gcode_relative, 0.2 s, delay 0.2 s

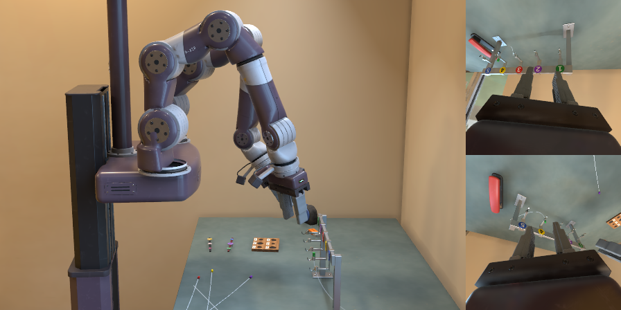R 382 -220 1075, 21 16 -96, -57 82 2, 38. L 407 13 1043, 53 -29 -80, 48 88 1, 40. Camera 125 -1764 1556, 6 98 -21, 100 -7 0

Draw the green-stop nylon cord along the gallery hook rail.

M2
